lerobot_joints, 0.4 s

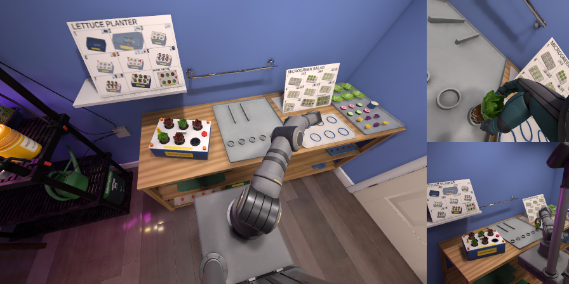R joints 40 77 -38 44 -101 -51 106, 488 -459 827, 0 1 -100, 97 -22 0, 51, tips 13 8 105, 20 71 105, 5 71 105. Torso joints 555. Base. Head -13 55. Camera 10 141 1517, 56 -13 -82, -23 -97 0
{"j1.pos": 40.0, "j2.pos": 77.4, "j3.pos": -37.6, "j4.pos": 43.6, "j5.pos": -101.4, "j6.pos": -51.4, "j7.pos": 105.8, "grip.pos": 63, "thumb_x.pos": 13.1, "thumb_y.pos": 7.6, "thumb_z.pos": 104.5, "index_x.pos": 19.9, "index_y.pos": 70.9, "index_z.pos": 105.0, "middle_x.pos": 5.4, "middle_y.pos": 70.9, "middle_z.pos": 105.0, "t1.pos": 555.0, "forward.pos": 0.0, "left.pos": 0.0, "turn_left.pos": 0.0, "pan.pos": -13.2, "tilt.pos": 54.8}

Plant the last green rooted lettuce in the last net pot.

{"j1.pos": 38.8, "j2.pos": 74.1, "j3.pos": -38.4, "j4.pos": 46.4, "j5.pos": -102.1, "j6.pos": -52.8, "j7.pos": 106.0, "grip.pos": 45, "thumb_x.pos": 13.2, "thumb_y.pos": 17.1, "thumb_z.pos": 103.9, "index_x.pos": 19.7, "index_y.pos": 66.2, "index_z.pos": 105.2, "middle_x.pos": 5.5, "middle_y.pos": 65.2, "middle_z.pos": 104.2, "t1.pos": 555.1, "forward.pos": -0.1, "left.pos": 0.2, "turn_left.pos": 0.0, "pan.pos": -13.2, "tilt.pos": 54.8}
